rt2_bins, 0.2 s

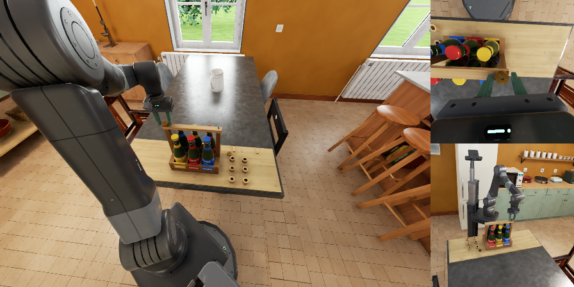R 410 -302 308, 0 0 -100, 73 68 0, 40. Base. Head -49 48. Camera -117 -61 745, 44 -50 -74, -75 -66 0

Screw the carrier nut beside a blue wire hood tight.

0 128 128 128 128 128 131 163 128 128 128 128 128
